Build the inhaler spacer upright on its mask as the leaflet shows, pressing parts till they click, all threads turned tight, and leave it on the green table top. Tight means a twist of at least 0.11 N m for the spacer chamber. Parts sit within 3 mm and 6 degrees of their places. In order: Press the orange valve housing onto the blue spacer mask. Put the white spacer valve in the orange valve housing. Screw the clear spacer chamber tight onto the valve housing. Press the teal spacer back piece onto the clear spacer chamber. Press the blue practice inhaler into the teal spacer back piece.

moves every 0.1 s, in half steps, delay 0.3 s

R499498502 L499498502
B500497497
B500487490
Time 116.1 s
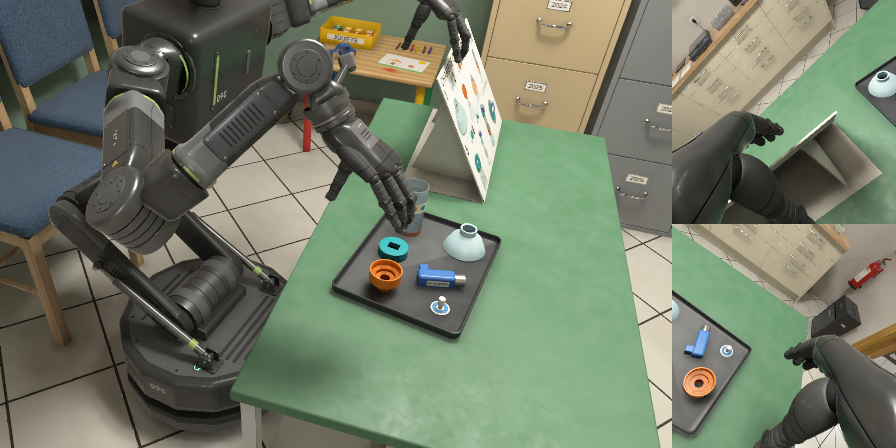C537 R520623424500600500591500458096t515488623i521606624m504606625r487607622l472604602e439621411 L558610550500600500409500542096t515512623i521394624m504394625r487393622l472396602e535593633

B501475480
B501463470
B500452461
B500443455
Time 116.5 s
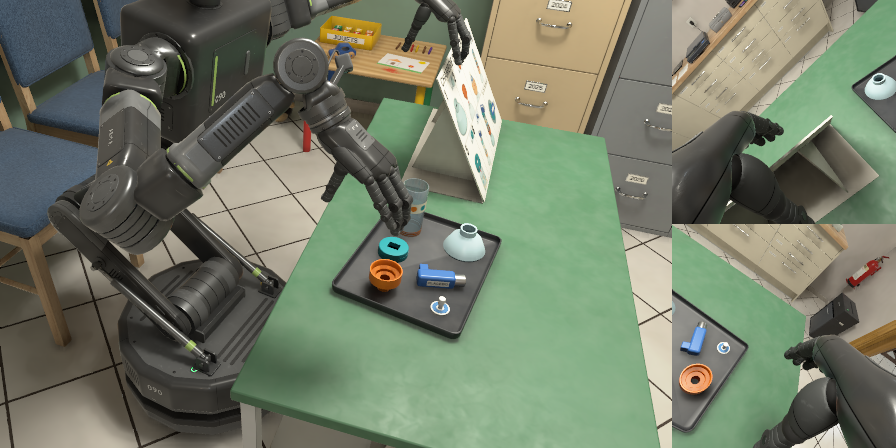C537 R517623421500600499590500457096t515488623i521606624m504606625r487607622l472604602e437621409 L558610546500600499410500543096t515512623i521394624m504394625r487393622l472396602e536593630

B500439451
B499436448
B499437449
B499439451
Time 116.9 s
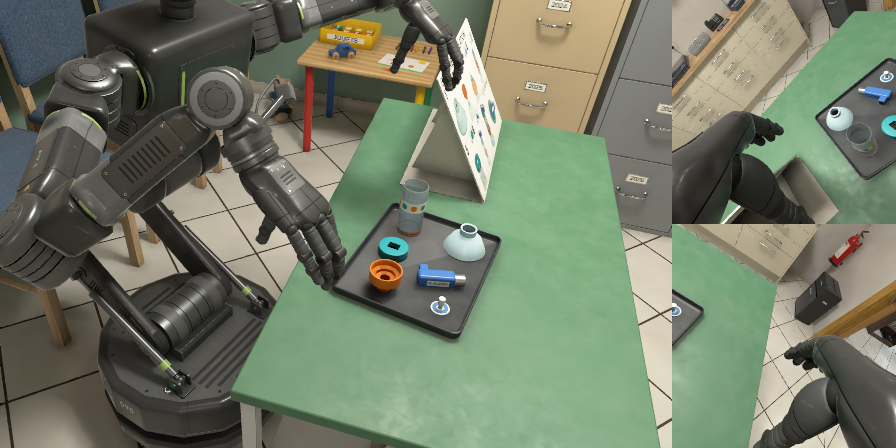C537 R492623391500600500584500446096t515488623i521606624m504606625r487607622l472604602e414621392 L547610510500600500416500554096t515512623i521394624m504394625r487393622l472396602e536593601

B500445456
B500452461
B501463470
B500475479
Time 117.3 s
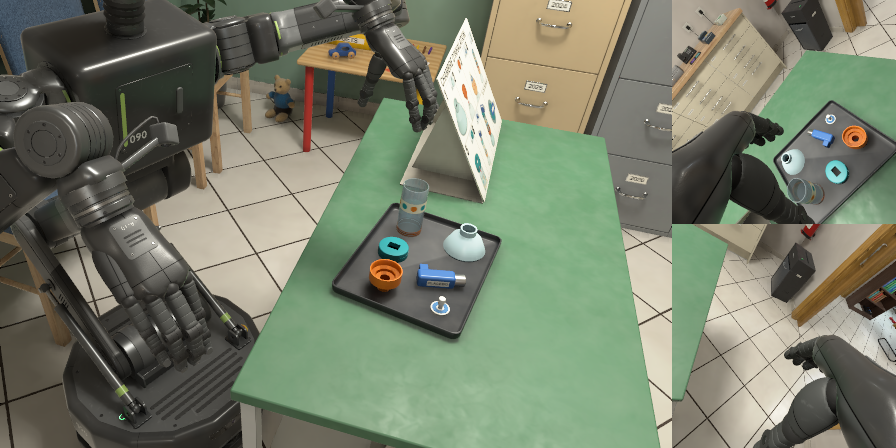C537 R457623361500600500576500435096t515488623i521606624m504606625r487607622l472604602e379621373 L528610470500600500424500565096t515512623i521394624m504394625r487393622l472396602e531593562

B500487490
hold
hold
hold
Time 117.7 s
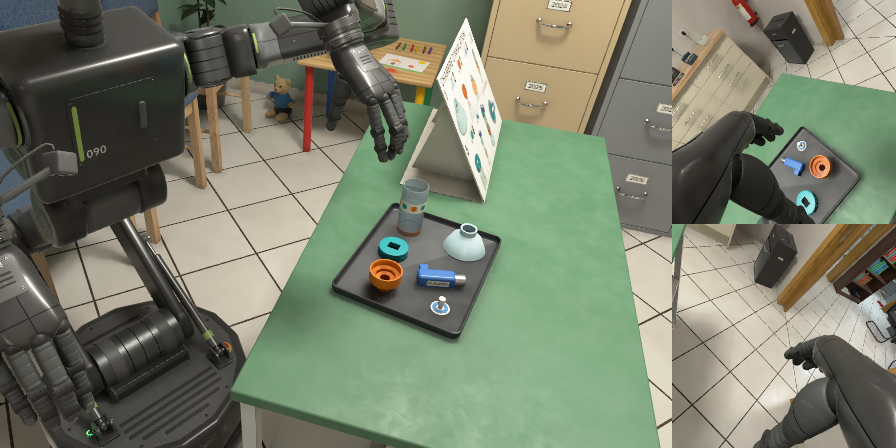C537 R435623346500600501570500429096t515488623i521606624m504606625r487607622l472604602e357621363 L515610449500600501430500571096t515512623i521394624m504394625r487393622l472396602e525593537

hold
hold
hold
hold
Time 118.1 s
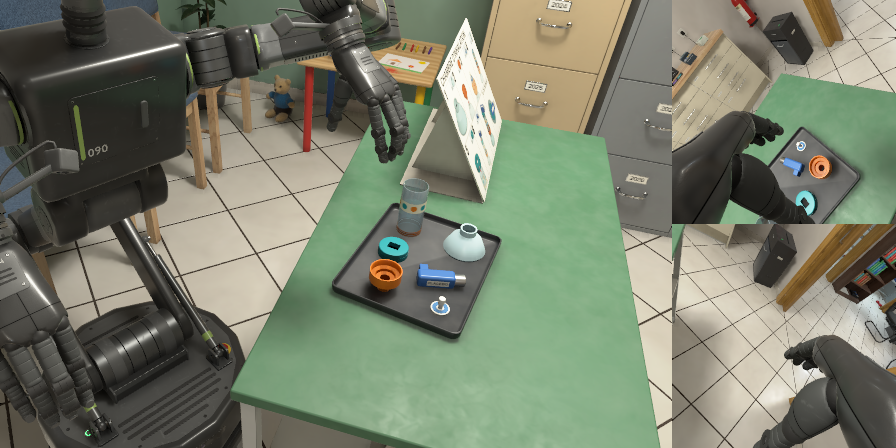C537 R436623347500600500570500429096t515488623i521606624m504606625r487607622l472604602e355621363 L516610450500600500430500571096t515512623i521394624m504394625r487393622l472396602e524593536

hold
hold
Lr500504501
Li501500500m501500500r500524499l501512505
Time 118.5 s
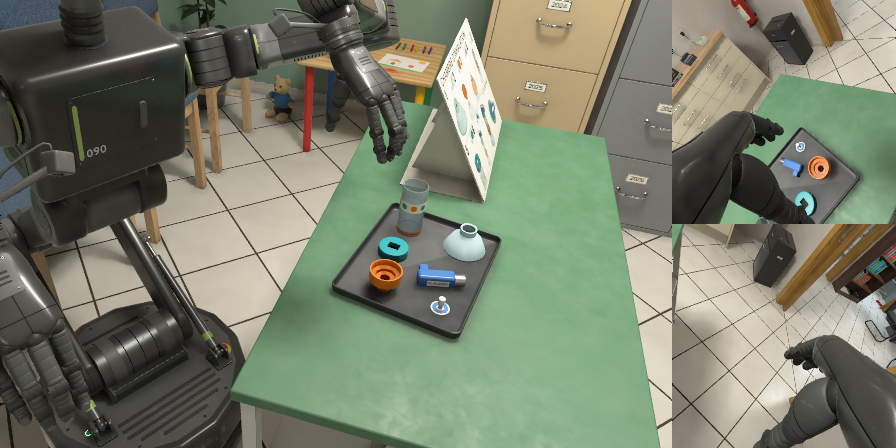C537 R435623346500600500570500429096t515488623i521606624m504606625r487607622l472604602e355621363 L516610450500600500430500571096t515512623i521394624m504394625r487393622l472396602e524593535

Li502500500m502500500r501558481l504543504
Li502500500r502560455l507563481
Lr503538450l506550456
Lr501510465l503522459
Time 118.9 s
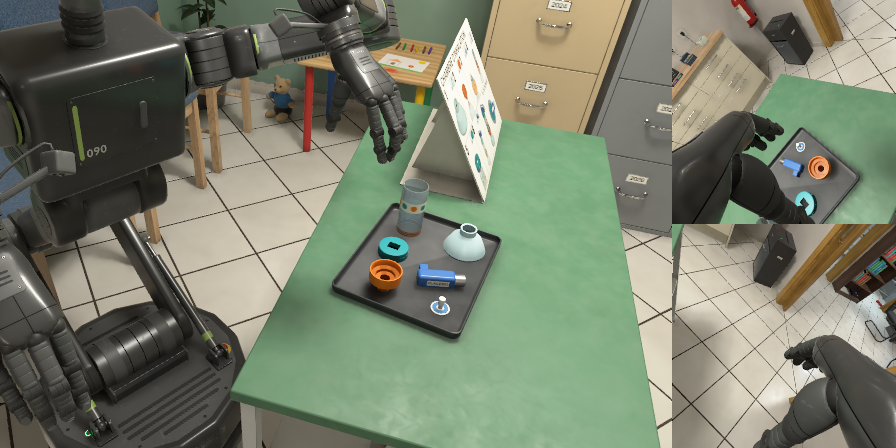C537 R435623346500600500570500429096t515488623i521606624m504606625r487607622l472604602e355621363 L516610450500600500430500571096t515512623i522395624m505394625r487410622l473403606e524593536

Lr501500486l500502478
Lr500500495l500498493
Ll501499496
Ri499500500m500490500r500497501 Ll500499497
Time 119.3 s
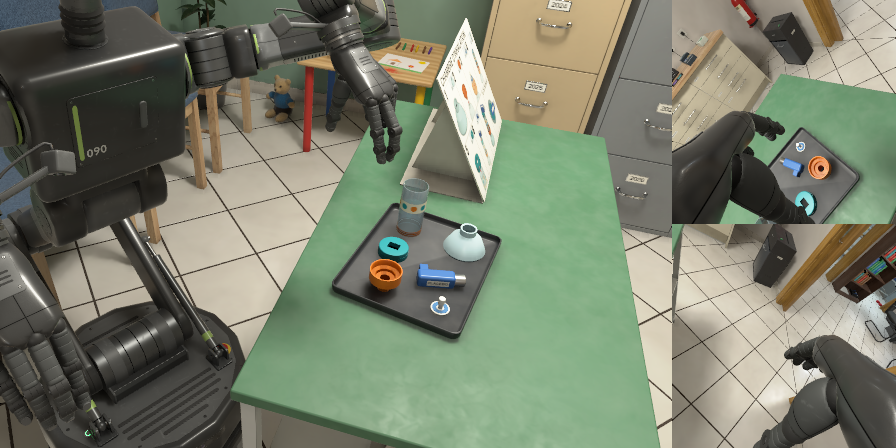C537 R436623346500600500570500429096t515488623i521606624m504606625r487607622l472604602e355621363 L516610450500600500430500571096t515512623i523394624m506394625r490460569l478462565e524593536

Ri497500500m500466493r500476499l501488505 Lr500500499l500500498
Ri495500500m501445471r501442481l504457504
Ri495500500m502451457r502440455l507437480
Rm502473461r503462450l506450456
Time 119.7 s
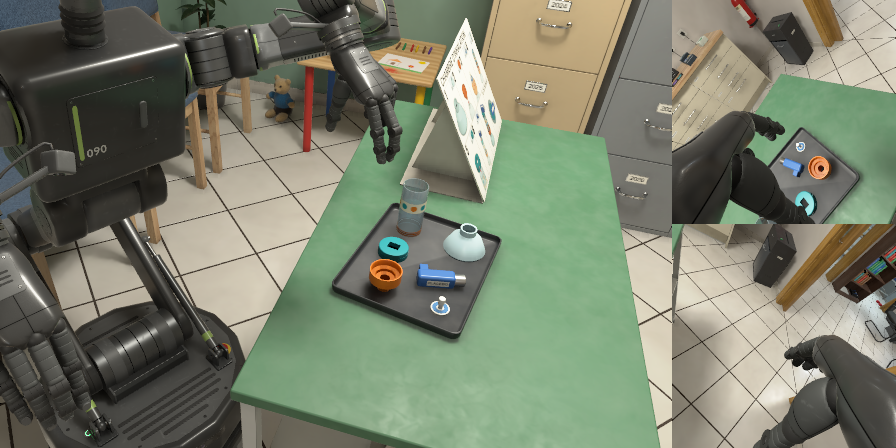C537 R436623346500600500570500429096t515488623i521606624m504600625r488605622l472604602e355621363 L516610450500600500430500571096t515512623i523394624m506394625r490460567l478461561e524593536

Rm501492480l503478458
Rm501497492r501499489l500498476
Rm500500495r500500498l500501494
Rr500501496l500501496
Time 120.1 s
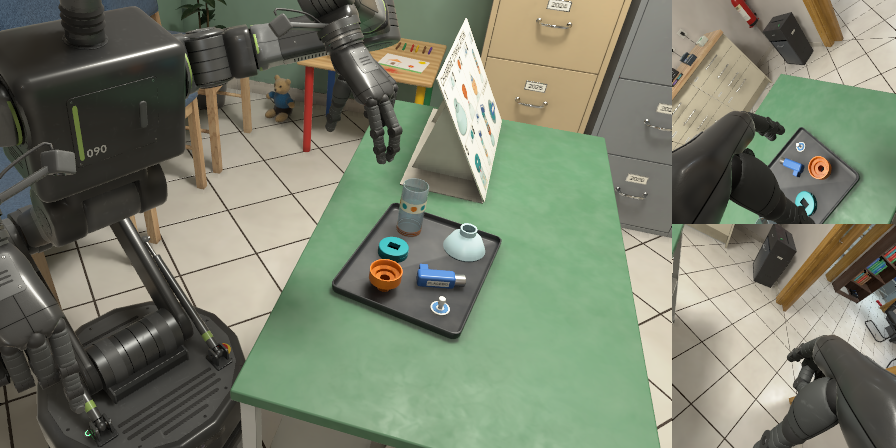C537 R435623346500600500570500429072t515488623i515605624m506544581r490540576l479538575e355621363 L516610450500600500430500571096t515512623i523394624m506394625r490460566l478461560e524593536

hold
Lt500499500i501503501m500501500
R507502507505498496500 L503512500500498500500t500494501i501508501m500507500
R520510517510496493500 L510532497500494500500t500489501m500512500
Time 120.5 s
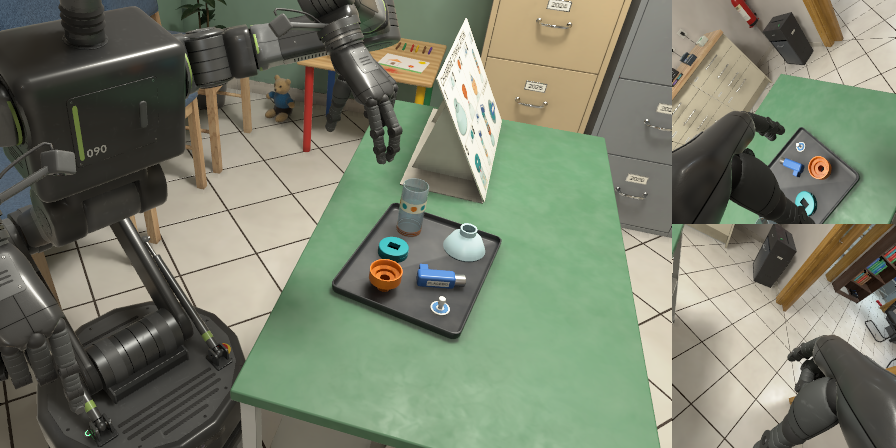C537 R436623346500600500570500429072t515488623i515605624m506544575r490540567l478539560e355621363 L516610450500600500430500571096t515512623i523394624m506394625r490460566l478461560e524593536

R533518526517496487500 L519554494500488500500t500492501i500505500m500505500
R544524534522494484500 L524570490500486500500t500495500i500504500m500505500
R552530540526492482500 L528584488500484500500t500497501l501500499
R557532544530490479500 L531592488498480499500t500499500i500501500m500501500
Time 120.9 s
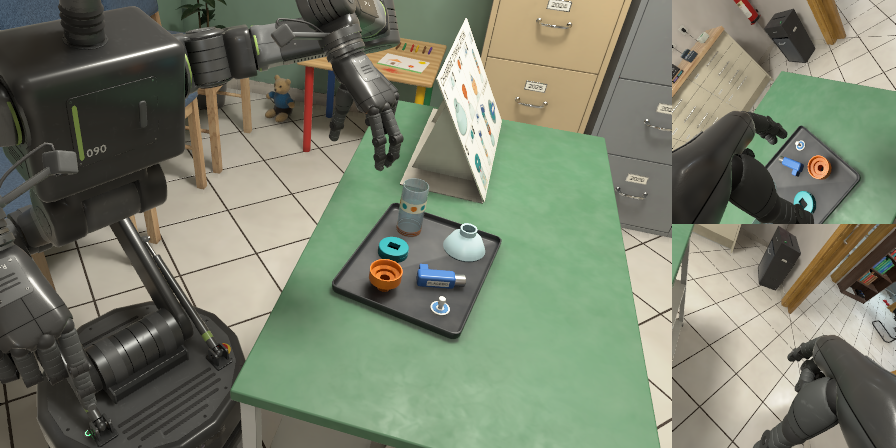C537 R438625348503600505571501430072t515488623i515605624m506544575r490540567l478539560e356622363 L517615449500600500428500569086t515504624i524402625m506403625r490460566l478461560e524594536

R560534546531490478500 L533598489498480499500m500501500e504536498
R562536547531490478500 L533600489500480500500i500501500e504532495
R562536547531490478500 L533592489500480500500i500501500
R559534548531492478500 L528586488498482499500
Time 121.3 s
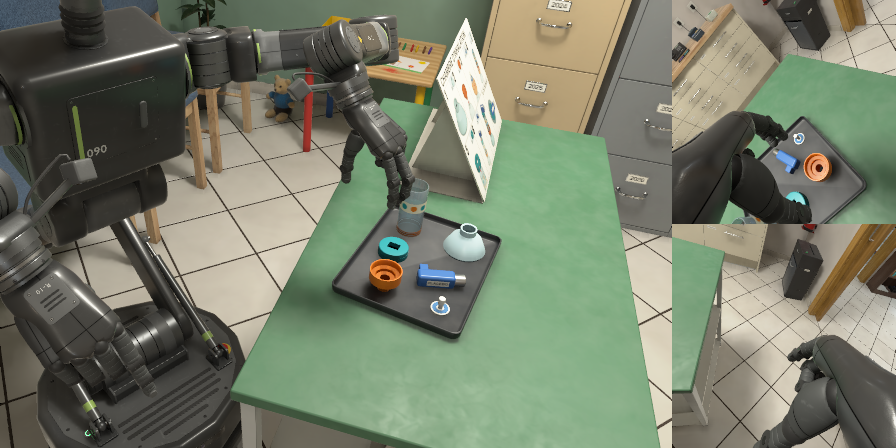C537 R450631357516596525576504435072t515488623i515605624m506544575r490540567l478539560e359628364 L524633446500600500420500559081t515501625i524405625m506405625r490460566l479461560e525601536

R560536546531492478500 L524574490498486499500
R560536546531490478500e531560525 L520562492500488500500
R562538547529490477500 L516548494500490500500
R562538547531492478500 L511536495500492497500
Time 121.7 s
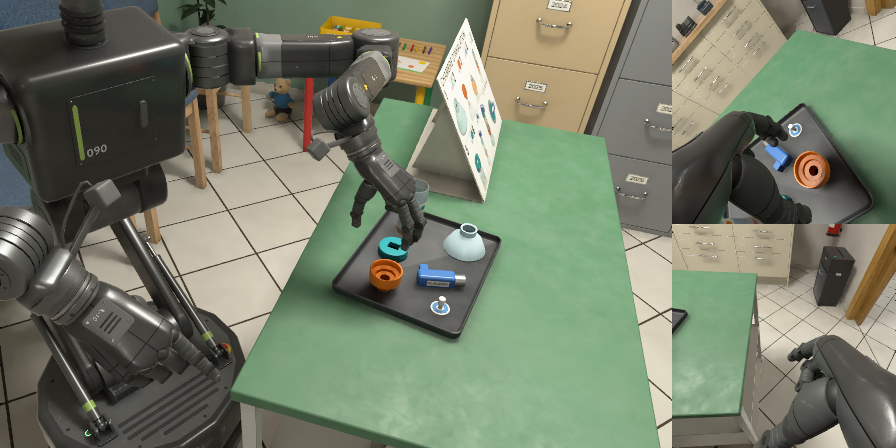C537 R465639369528583549581506442072t515488623i515605624m506544575r490540567l478539560e365640367 L531654444500600500412500548080t515501624i524406625m506405625r490460566l479461559e526610533

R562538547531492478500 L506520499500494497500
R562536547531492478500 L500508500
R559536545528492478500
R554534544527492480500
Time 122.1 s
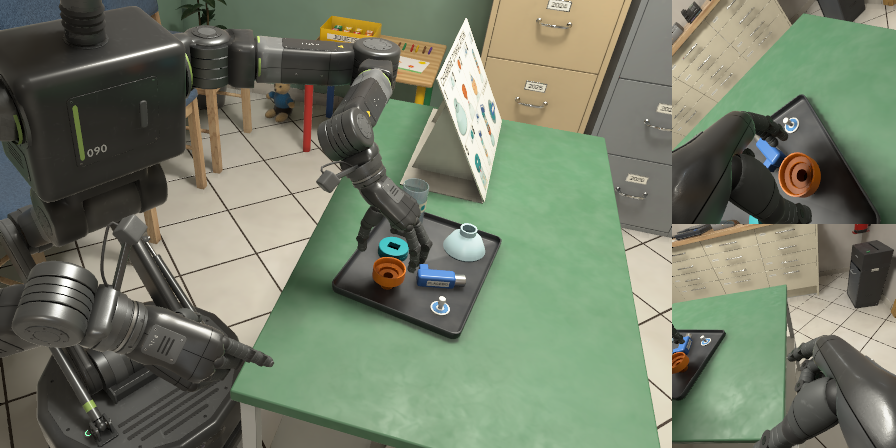C537 R477646378535567565586506449072t515488623i515605624m506544575r490540567l478539560e371650372 L534662442500600500409500542080t515501624i524406625m506405625r490460566l479461559e526613532

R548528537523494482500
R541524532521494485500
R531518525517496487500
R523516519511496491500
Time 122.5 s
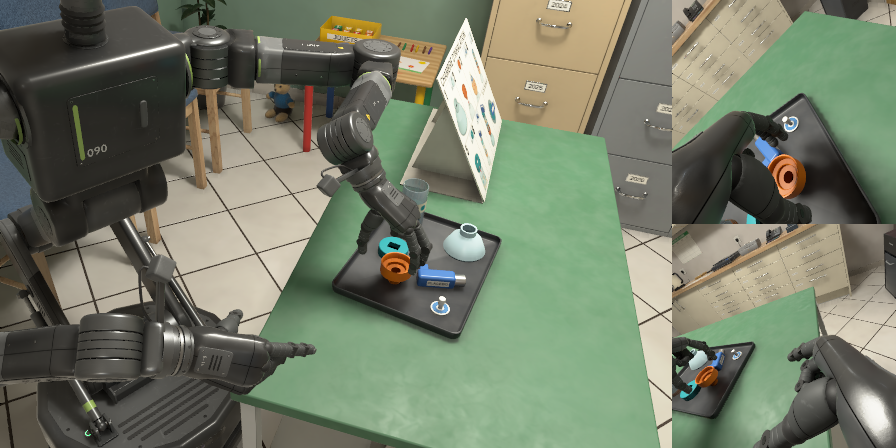C537 R491653389539545580589502455072t515488623i515605624m506544575r490540567l478539560e380662382 L534663442500600500409500542080t515501624i524406625m506405625r490460566l479461559e526614531

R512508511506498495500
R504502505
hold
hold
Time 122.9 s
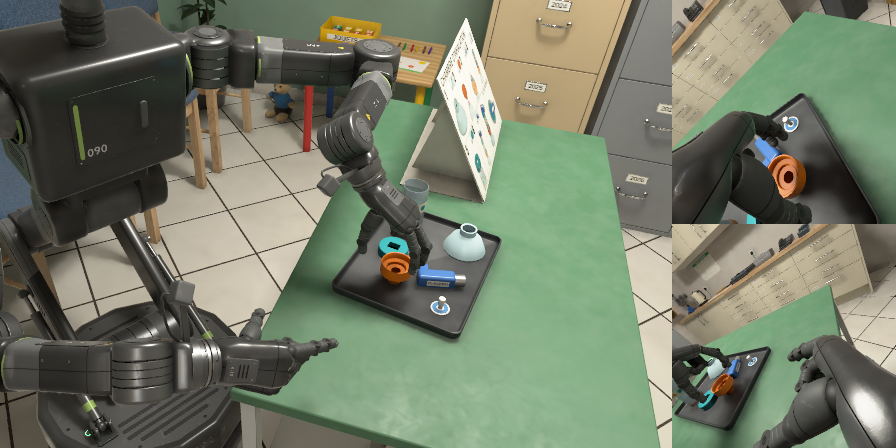C537 R496656393539535585591500458072t515488623i515605624m506544575r490540567l478539560e384665386 L534662442500600500409500542080t515501624i524406625m506405625r490460566l479461559e526614531

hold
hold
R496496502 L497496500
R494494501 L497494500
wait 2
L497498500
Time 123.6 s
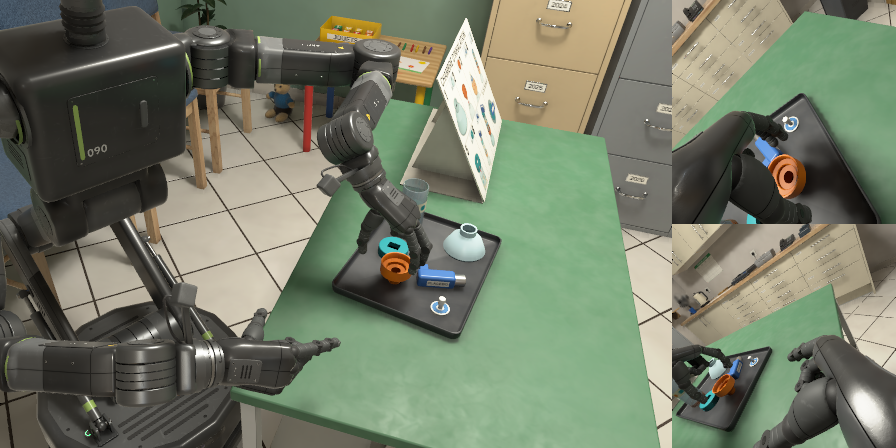C537 R496656393539535585591500458072t515488623i515605624m506544575r490540567l478539560e385666386 L534662443500600500409500542080t515501624i524406625m506405625r490460566l479461559e526614531

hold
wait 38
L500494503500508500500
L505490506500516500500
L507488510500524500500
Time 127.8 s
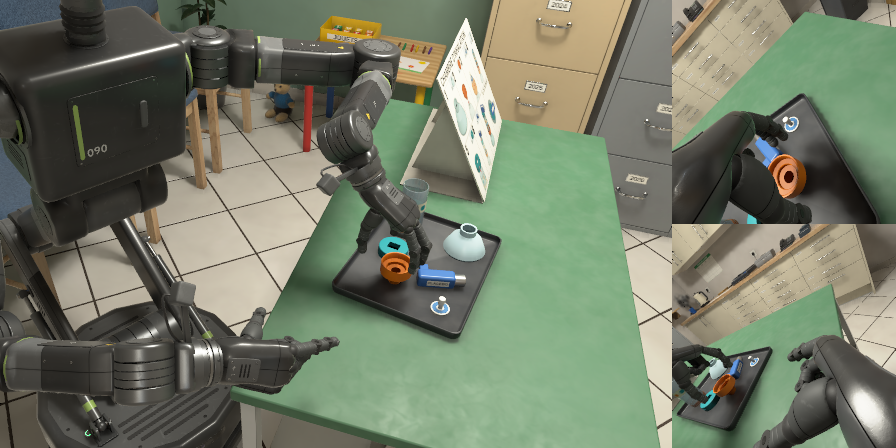C537 R496656393539535585591500458072t515488623i515605624m506544575r490540567l478539560e385666386 L534662443500600500409500542080t515501624i524406625m506405625r490460566l479461559e526614531

L511486513500528500500
L512484514500534500500
L514484515498538499500
L512488514498538499500e491490540
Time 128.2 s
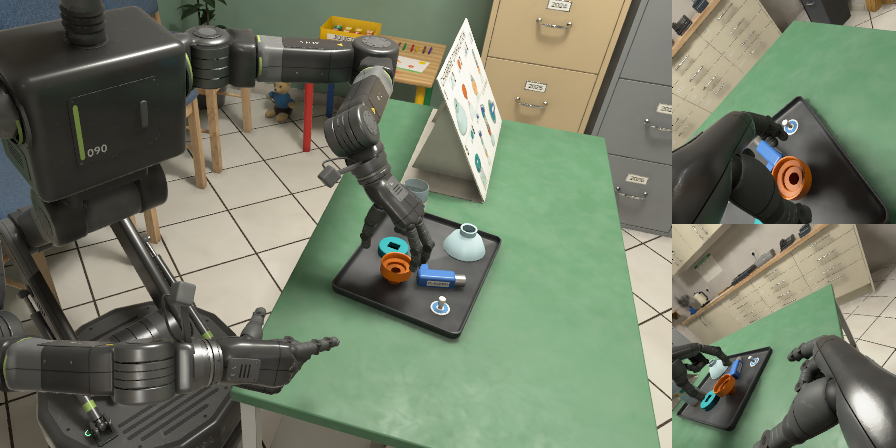C537 R496656393539535585591500458072t515488623i515605624m506544575r490540567l478539560e385666386 L535661444500600500415500553080t515501624i524406625m506405625r490460566l479461559e526613535

L509494511500538500500
L505500506499536502500
L502506504499532502500
L499512504500528500500
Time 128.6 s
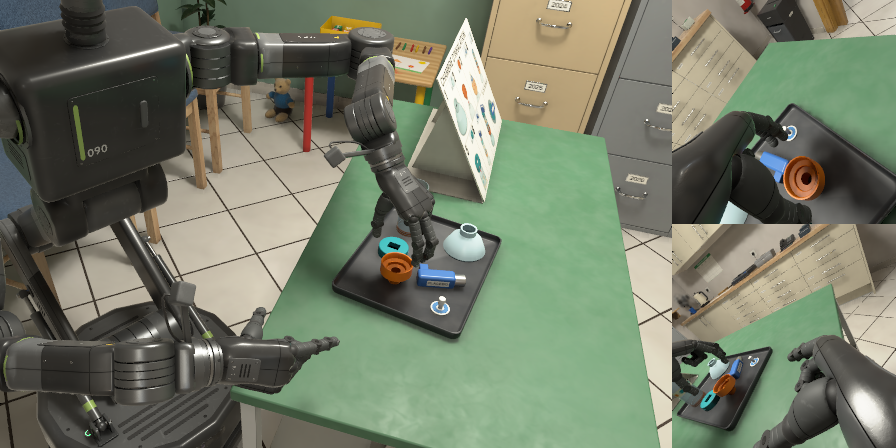C537 R496656393539535585591500458072t515488623i515605624m506544575r490540567l478539560e385666386 L538658447500600500434500575080t515501624i524406625m506405625r490460566l479461559e524611545

L499512502500524500500
L497510500500518500500
L497506500500512500500
L497502500
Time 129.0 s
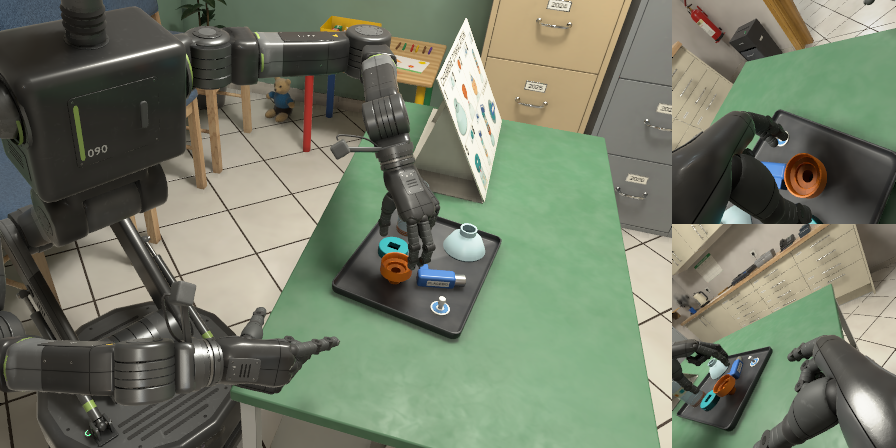C537 R496656393539535585591500458072t515488623i515605624m506544575r490540567l478539560e385666386 L539660448500600500450500587080t515501624i524406625m506405625r490460566l479461559e523612548

L497500500500502500500
hold
hold
hold
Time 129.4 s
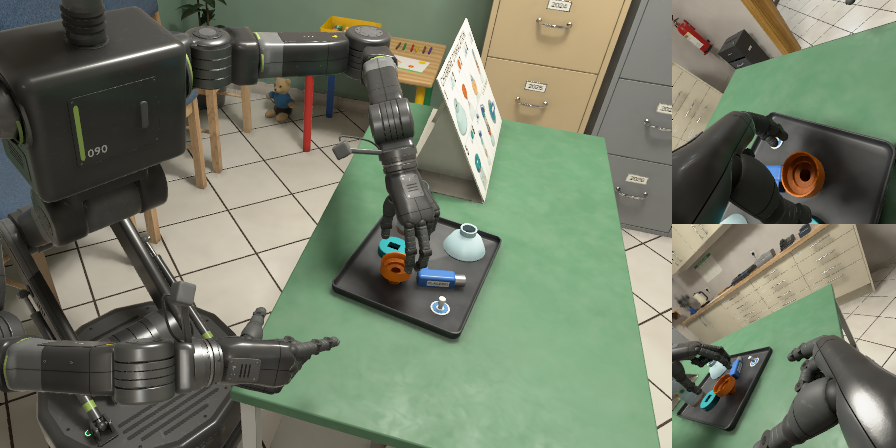C537 R496656393539535585591500458072t515488623i515605624m506544575r490540567l478539560e385666386 L539662447500600500457500590080t515501624i524406625m506405625r490460566l479461559e523613548

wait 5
L497510500t500498500i500502500m500502500
L497522500t500495500i500505500m500505500
L497528500t500495500
L497526500t500499500i500501500m500501500
R497498500501500498500 L497520500t500492500i500504500m500504500r500499499l500500499
L497516500t500498500i500501500m501502500r500499500l500501500
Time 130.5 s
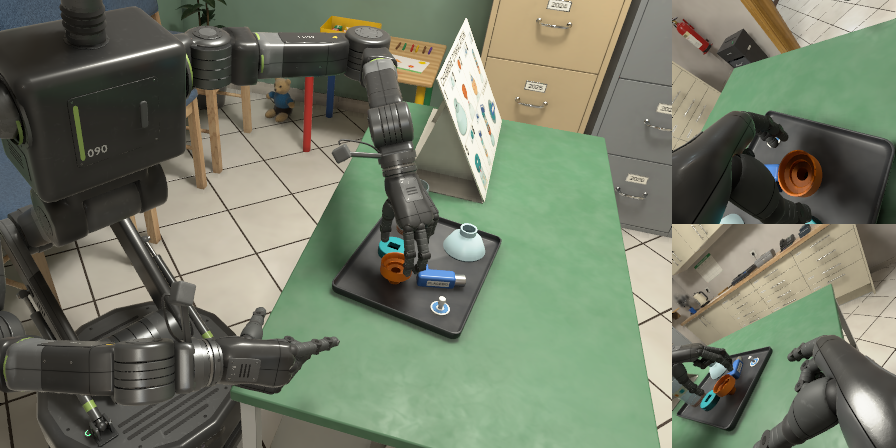C537 R496656393539535585591500458072t515488623i515605624m506544575r490540567l478539560e385666386 L539665448499600500457500590076t515499624i524408625m506407625r490460566l479461559e523614548

Lt500493500i500503500m500504500l500500499
Lt500502500i500499500m501500500r500500501l500500501
hold
Li500499500m500499500
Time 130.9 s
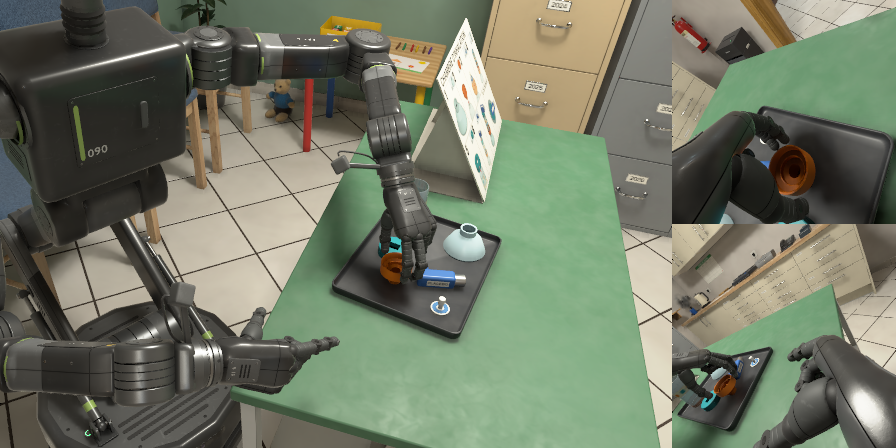C537 R496656393539534585591500458072t515488623i515605624m506544575r490540567l478539560e385666386 L539670448499600500457500590066t515493624i524412625m506412625r490459566l479461559e523615548

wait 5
Lt500495500i500505500m500505500
hold
Li500505500m500505500
Lt500496500i500505500m500505500
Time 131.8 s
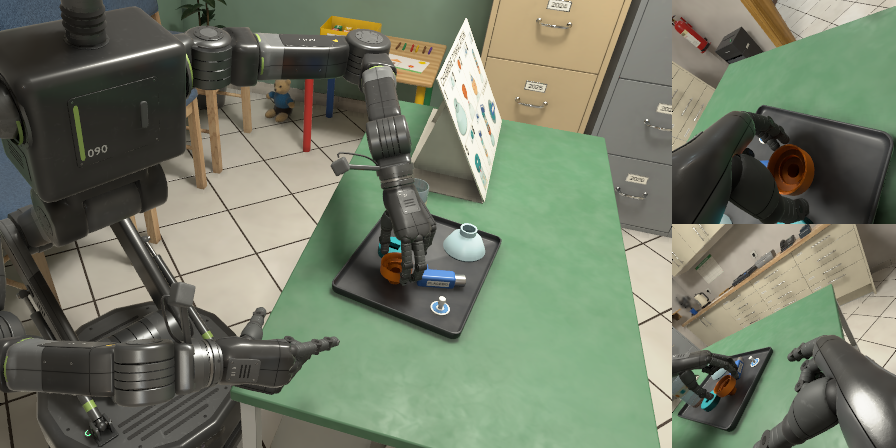C537 R496656393539534585591500458072t515488623i515605624m506544575r490540567l478539560e385666386 L539670448499600500457500590066t515494624i524413625m506413625r490460566l479461560e523615548

Lt500496500i500505500m500505500
Lt500496500i500505500m500505500
Lt500501500i499500500m500501500
Lt500491499i499504499m500504499r500500499l500500499
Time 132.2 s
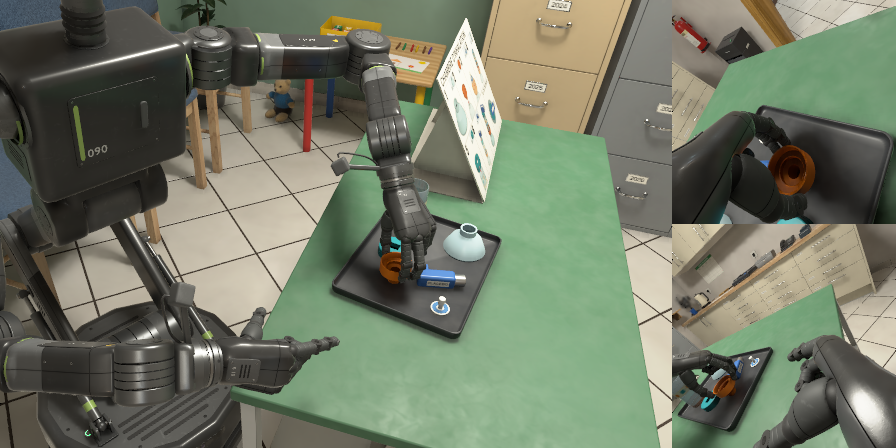C537 R496656393539534585591500458072t515488623i515605624m506544575r490540567l478539560e385666386 L539670448499600500457500590054t515489625i524420625m506419626r490460566l479461560e523615548

Lt501480498i499508499m500508498r500500497l501500497
Lt502472495i499512498m500512497
L497490500r500500497l501499497
L497470500500494500500t501473495i499514499m500514497r500500497l501500497
L500450500500486500500i499514498r500500497
